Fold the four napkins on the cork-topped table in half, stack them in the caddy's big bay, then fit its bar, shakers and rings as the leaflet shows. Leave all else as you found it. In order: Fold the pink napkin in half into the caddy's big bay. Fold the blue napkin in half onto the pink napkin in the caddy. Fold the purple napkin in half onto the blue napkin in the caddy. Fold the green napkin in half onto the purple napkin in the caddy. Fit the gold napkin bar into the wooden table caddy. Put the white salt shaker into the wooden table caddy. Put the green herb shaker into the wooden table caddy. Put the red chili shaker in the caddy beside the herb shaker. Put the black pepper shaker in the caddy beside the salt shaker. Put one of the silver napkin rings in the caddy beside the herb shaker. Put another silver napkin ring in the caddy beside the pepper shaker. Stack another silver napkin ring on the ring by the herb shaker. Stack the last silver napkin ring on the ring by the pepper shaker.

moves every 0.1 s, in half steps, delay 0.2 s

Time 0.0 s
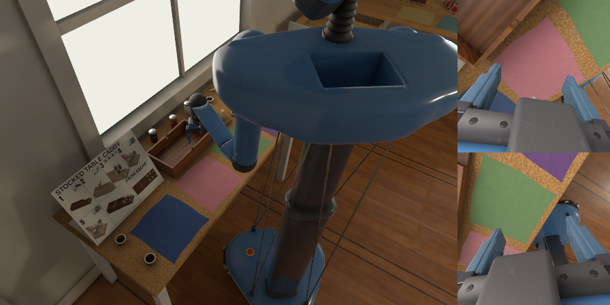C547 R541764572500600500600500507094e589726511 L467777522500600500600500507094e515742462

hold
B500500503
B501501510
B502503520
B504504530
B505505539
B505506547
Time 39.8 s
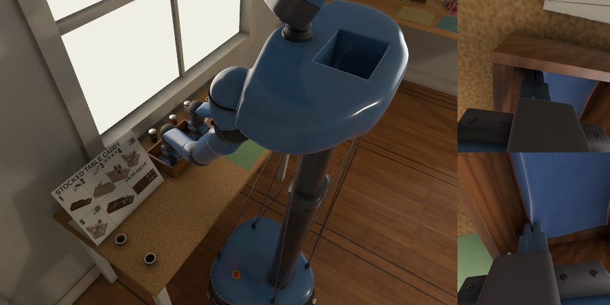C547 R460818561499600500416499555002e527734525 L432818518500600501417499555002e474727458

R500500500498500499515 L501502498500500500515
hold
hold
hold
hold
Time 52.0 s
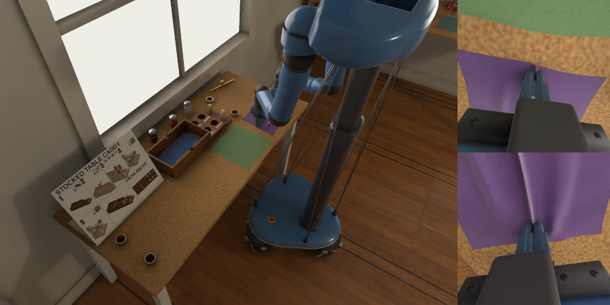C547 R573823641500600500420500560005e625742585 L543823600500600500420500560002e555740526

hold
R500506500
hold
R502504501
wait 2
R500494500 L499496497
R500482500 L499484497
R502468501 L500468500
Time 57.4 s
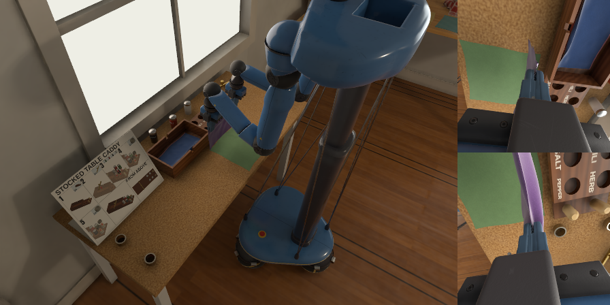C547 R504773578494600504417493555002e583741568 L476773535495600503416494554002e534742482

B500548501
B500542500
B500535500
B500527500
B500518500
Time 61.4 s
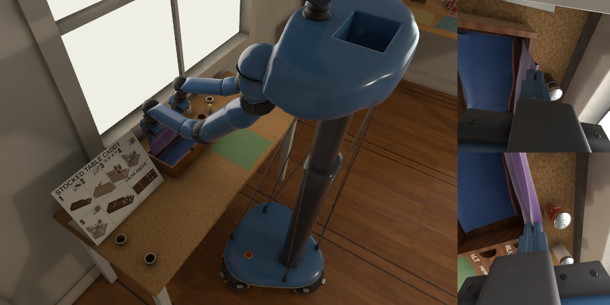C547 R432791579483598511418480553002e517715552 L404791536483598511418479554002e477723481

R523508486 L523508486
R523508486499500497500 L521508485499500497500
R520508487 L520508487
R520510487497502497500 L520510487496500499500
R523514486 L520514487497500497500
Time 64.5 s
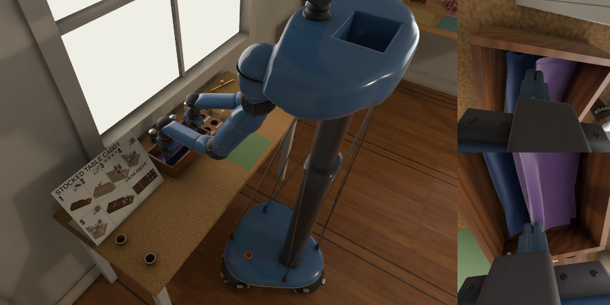C547 R453808565493600505417492555002e532728546 L425809522493600505416491554002e490733471

R514518491497500497500 L517520490
R515518489497500497500 L514518491499500497500
R514516491 L514516491499500497500
R514514493499500497500 L513514490
R511510494 L512510492498500499500
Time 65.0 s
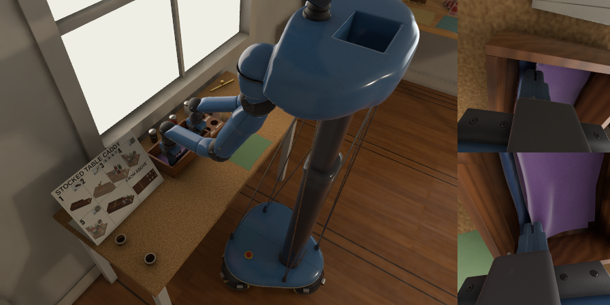C547 R457814562496600503417495555002e534729545 L429814519496600503416495554002e492734469

R509508495 L507506494
L503504497
hold
hold
hold
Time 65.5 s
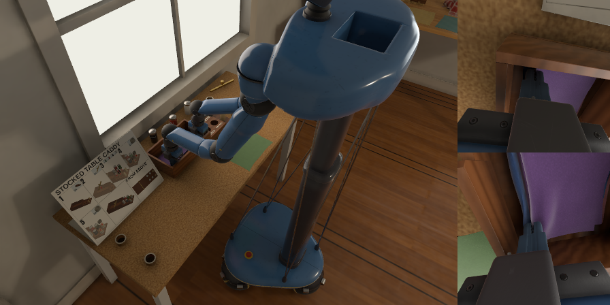C547 R459816560497600503417496555002e535730544 L431816518496600502416496555002e493735468

hold
L500498500
hold
L498498499
hold
L500500500
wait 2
R500500500500500500515 L500498500501500498515
hold
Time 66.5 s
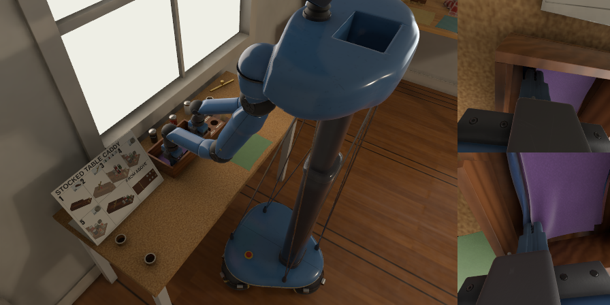C547 R459816561497600503417496555002e535730544 L431816518496600502416496555002e493735468

hold
hold
hold
hold
hold
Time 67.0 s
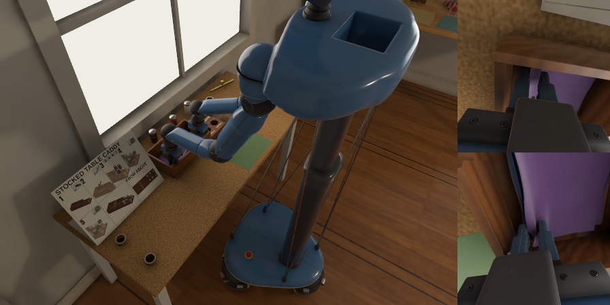C547 R459816561497600503417496555017e535730544 L431816518497600503416496555017e493735468

hold
R501498498
R503494499498500499500 L500494500498500499500
R503488499 L501488498
R500482500499500497500 L503482499497502497500
R501478498497500497500 L503478499498502495500
R501472498497500497500 L500474500
R503468499497500497500 L501468498497500497500
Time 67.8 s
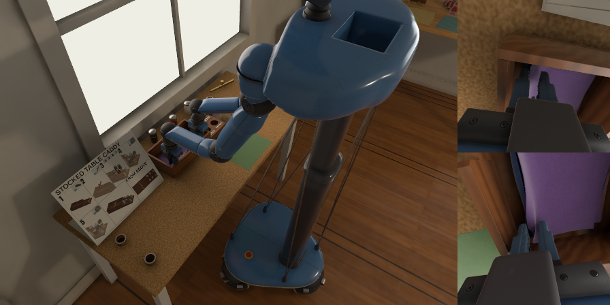C547 R460814560498600502417498555017e535730544 L431814518498600501417498555017e492735468

R500452500 L501452498
R500440500 L500440500
R502442501 L502442501
R503450499 L500448500
R500460500 L500460500
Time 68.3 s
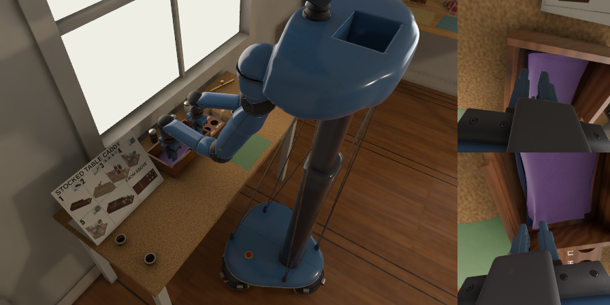C547 R460802560500600500417500555017e537731544 L431802518501600500417501555017e493735468

R500472500 L500472500
R500486500 L500486500
hold
hold
R516502504500500500503 L517502505500500500503
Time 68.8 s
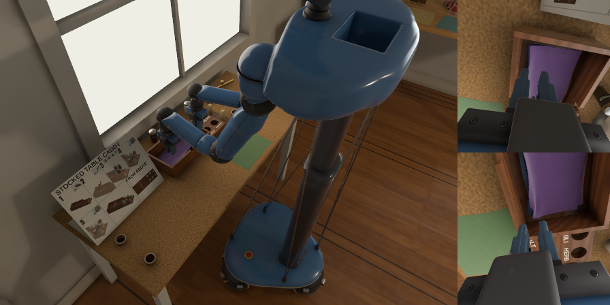C547 R460792560500600500417500555017e538732544 L431792518501600500417501555017e493735468

R537504510500500500506 L537504510500500500506
R559506515 L559506515
R574506519500500500511 L574506519502500501511
R584508523 L584506521
R587510524502500501504 L588508522500500500505
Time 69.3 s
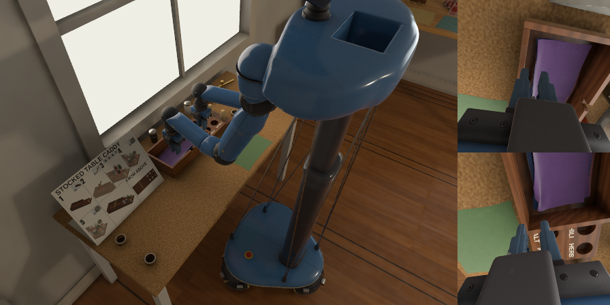C547 R467793562500600499417501555023e545735544 L439794520501600500417501555017e498737466

R585512524 L585512524
R584516523501500498503 L585516525500500500503
R583520525 L583520525
R583524525500500500503 L584524523501500498503
R583526525 L583526525
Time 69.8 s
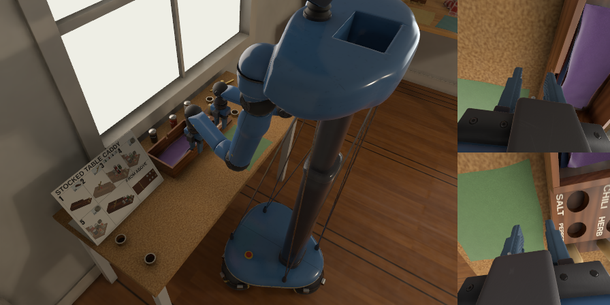C547 R491796569500600500417500555035e566741541 L463796526500600500417500555035e509740462

R583528525 L583528525501500498503
R583530525 L581528524
R581530524501500498506 L579528523500500500503
R579532523 L579532523
R574534521 L574536521
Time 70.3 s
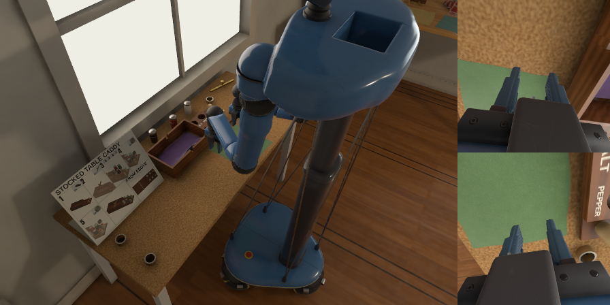C547 R514804576499600500417500555038e582742534 L486804533500600500417500555041e515741459

R552538515 L552538516
R531542508 L530540510
R514544503 L513542505
R504540501 L504540501
R499532502 L500532500
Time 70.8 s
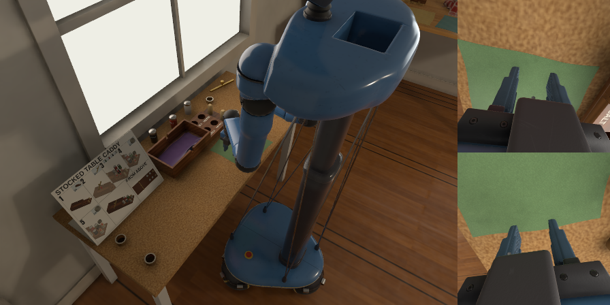C547 R531814581500600500417500555044e589742528 L502814538500600499417500555044e518741461

R500522500 L500522500
R500510500 L500510500
R500502500
hold
hold
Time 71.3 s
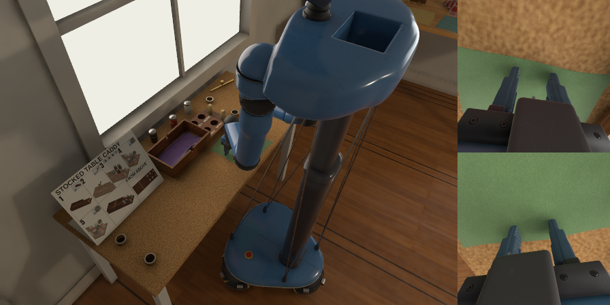C547 R531822581500600500417500555044e587742529 L503822539500600500417500555044e517741463

hold
R500502500 L500504500
L500506500
R500502500 L500506500
L500506500
R500502500 L500506500
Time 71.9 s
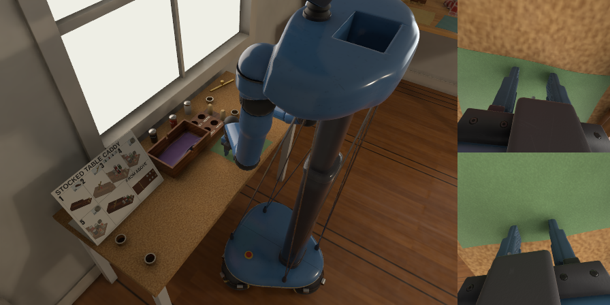C547 R531823581500600500417500555044e587742529 L503823539500600500417500555044e517741464

R500502500 L500506500
R500502500 L500508500
hold
R499502502 L500506500
R499504502500500500496 L500506500501502498496
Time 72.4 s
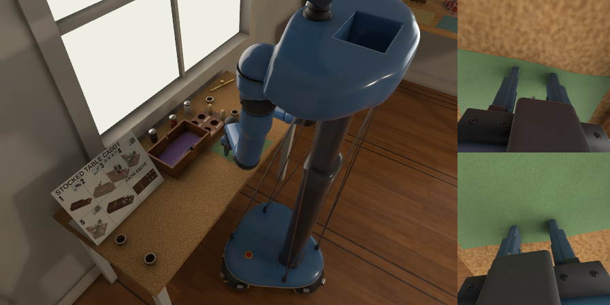C547 R531823581500600500417500555044e587742529 L503824538500600500417500555044e517740464

hold
R500504500500500500495 L500506500500500500496
hold
hold
hold
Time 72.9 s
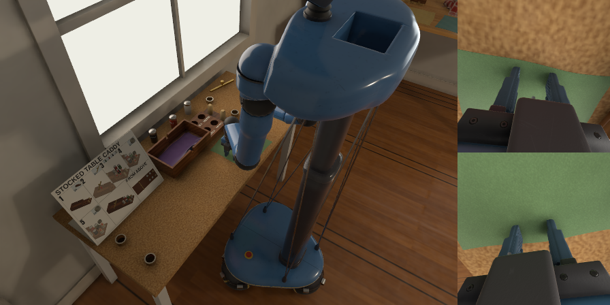C547 R531823581500600500417500555039e587742529 L503824538500600500417500556040e517740464

R500504500500500500496 L500506500501500498495
hold
R500504500500500500495 L501504498500500500496
L501506498
R500504500498500499496 L501506498500500500496
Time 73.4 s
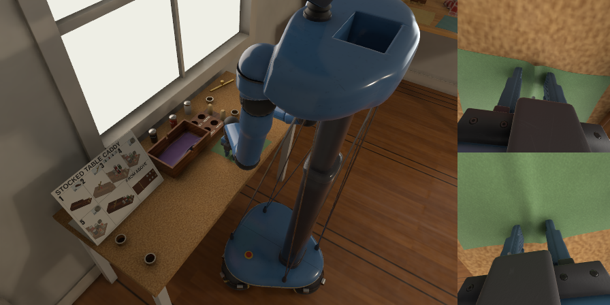C547 R531823581500600501417500555031e587742529 L503823539500600500417500556031e517740464

hold
R500504500500500500496 L500506500500500500495
hold
R501504498500500500496 L498506499500500500496
hold
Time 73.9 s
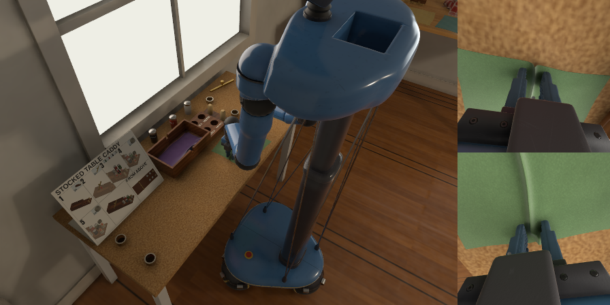C547 R531823581500600501417500555024e587742529 L503824539500600500417500556023e517740464

R501506498498500499495 L500506500500500500496
hold
R501504498500500500497 L498506499501500498496
hold
R500506500498500499494 L501506498500500500494
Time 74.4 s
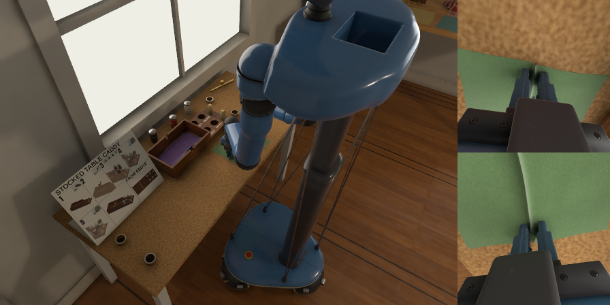C547 R531823581500600501417500555013e587742529 L503823539500600500417500556012e517740464

R500506500498500499494 L501506498500500500494
hold
R502504501500500500495 L498506499500500500495
hold
hold
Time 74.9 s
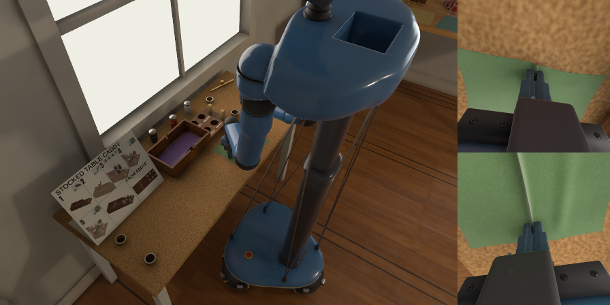C547 R531823581500600500417500555002e587742529 L503823539500600500417500556002e517740464

R500506500
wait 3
R502496501 L498496499
R502484501 L498486499
R500468500 L500470500
R501456498 L501456498
R501450498 L501450498
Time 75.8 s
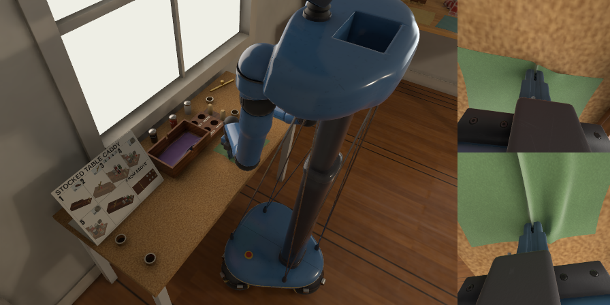C547 R531822581500600500417500555002e588742528 L503822539500600501417500556002e517741463

R500450500 L501450498
R500450500497500501500 L500450500
R500450500 L500450500
R499450502 L500450500
R496450499 L498450499
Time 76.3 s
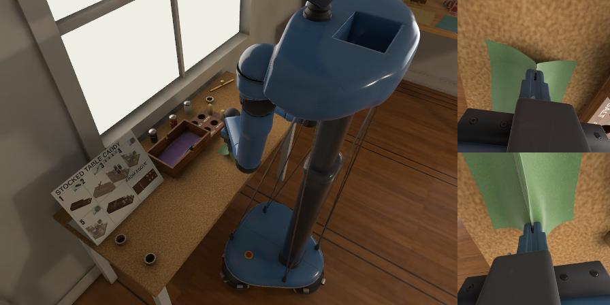C547 R531808581500600500417500555002e589742527 L503809539500600501417500556002e518741460

R490452492 L490452492
R482456486 L480456485
R470460479500500500500 L470460477499498502500
R457460472 L460462471
R451464465501500503500 L451466465499500502500
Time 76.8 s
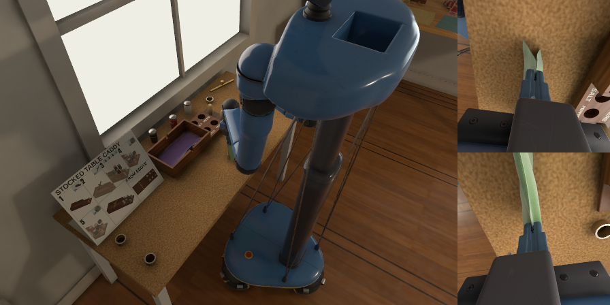C547 R529795579500600500417500555002e589742527 L501795537500600501417500556002e518741459

R448470462 L447470461501500503500
R445474461501500503500 L445474461
R443476460 L445476461500500504500
R443478460501500503500 L443478460
R443478460 L443478460
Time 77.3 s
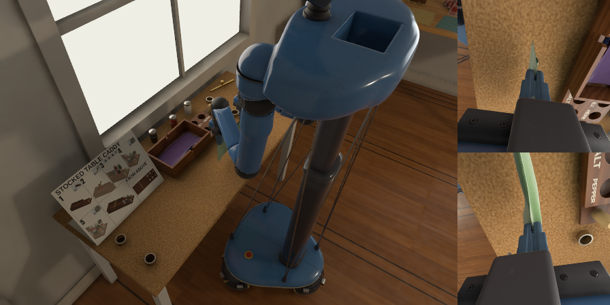C547 R516785570498600501417498555002e586742532 L487786527499600502417498555002e518742454

R442478462501500503500 L445478461501500503500
R442478462 L445478459
R443478460499500504500 L444476458500500504500
R445478461500500504500 L445476461
R450478465 L450480463
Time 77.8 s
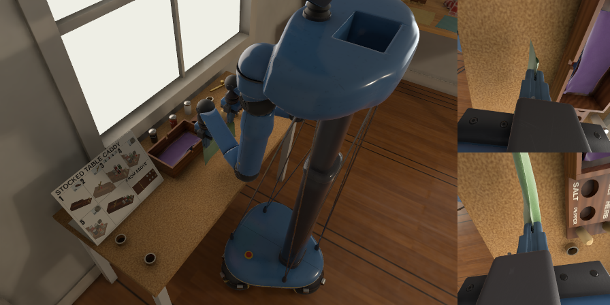C547 R500779559497600502417496555002e576742537 L472779516497600503417496555002e517742451

R454482469 L455482467499498502500
R463486474 L465486475501498503500
R474490483502498501500 L474490483
R488494493 L487494490499500502500
R497498497499500502500
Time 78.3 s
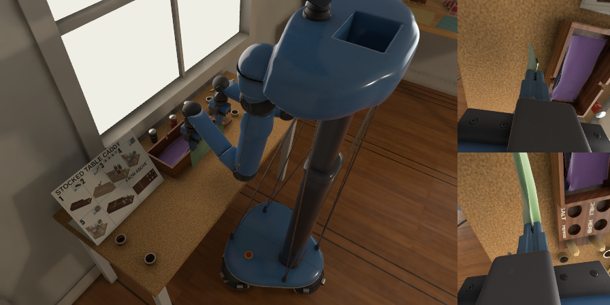C547 R486773549495600503417494555002e564741538 L458774506495600504416494554002e515742451

hold
hold
hold
hold
R499500502
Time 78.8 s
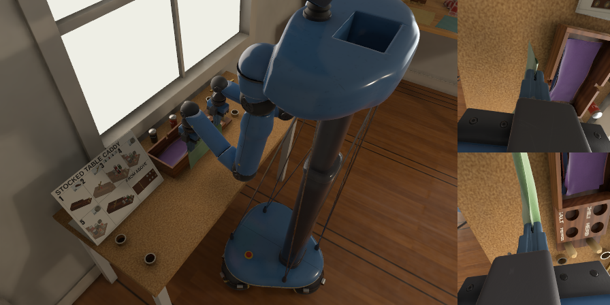C547 R485773548494600503417493555002e563741537 L457773505494600504416493554002e515742451

hold
hold
hold
R500500500
hold
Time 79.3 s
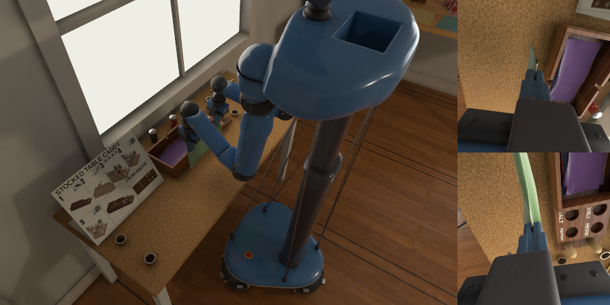C547 R485773548494600503417493555002e563741537 L457773505494600504416493554002e515742451

hold
hold
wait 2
R491500507 L490498504
R478500513502500501500 L476498512
R463500517 L462498519501500503500
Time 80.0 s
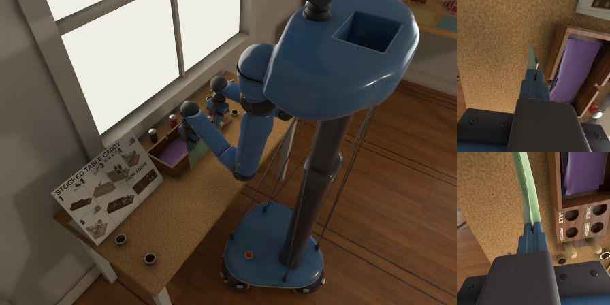C547 R484773548494600503417493555002e563741537 L457773505494600504416493554002e515742451

R452498524504500501500 L454498524
R448498527503500503500 L448498527501500503500
R446500526503500503500 L446498528503500503500
R446500526503500503500 L446496526502500505500
R448500527503500503500 L446498526502500505500
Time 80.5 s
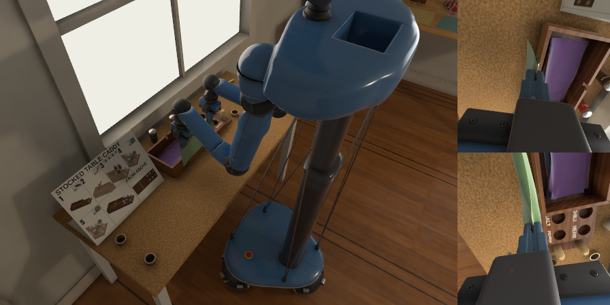C547 R472773554493600505417491555002e551738540 L445773511493600505417491554002e505740460

R448504529503500503500 L448504529503500503500
R449510529503500503500 L449510529503500503500
R452516528504500506500 L452516528502500505500
R457522528 L457522528504500506500
R459524527502500505500 L459524527504500506500
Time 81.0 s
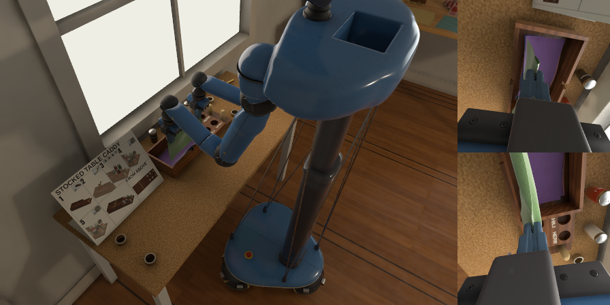C547 R459774561491599507417488554002e541733543 L431774518490599507417488554002e496737466

R459526527504500506500 L459526527502500505500
R459526527504500506500 L459526527502500505500
R459524527502500505500 L459524527505500504500
R462522524502500505500 L462520524503500503500
R468518521 L467516523503500503500
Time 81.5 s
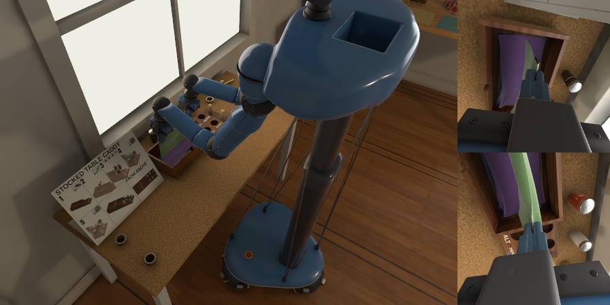C547 R447781569486599510418483554002e533729546 L419781526486599509417483554002e489733471

R470514522 L470514522
R470510522501500503500 L468510520501500503500
R468508520 L468510520
R471510519 L471510519501500503500
R477512514502500501500 L479510515
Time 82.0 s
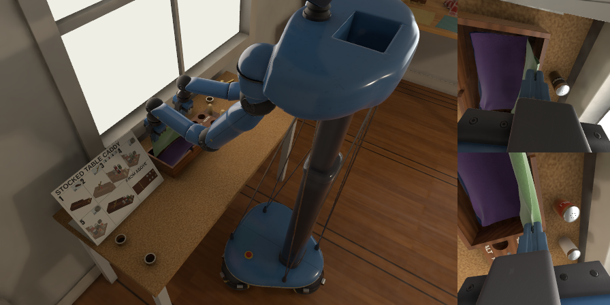C547 R437786575484598511418481554002e524722550 L409786533484598511418481554002e481727477

R486512509 L487512510
R496512505 L495514502
R503514499 L503514499
R511512494 L511512494
R517510490500500500500 L515510489
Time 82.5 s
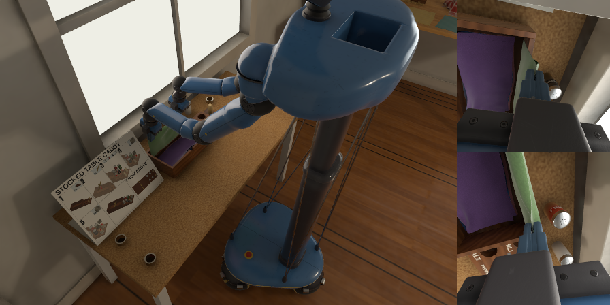C547 R432790579484598511418480554002e517715552 L404790536483598511418480554002e476723480

R520508487498500499500 L518508488499500497500
R520506487499500497500 L520506487
R520508487499500497500 L523508486499500497500
R521508485499500497500 L523508486499500497500
R521510485499500497500 L521510485497500497500
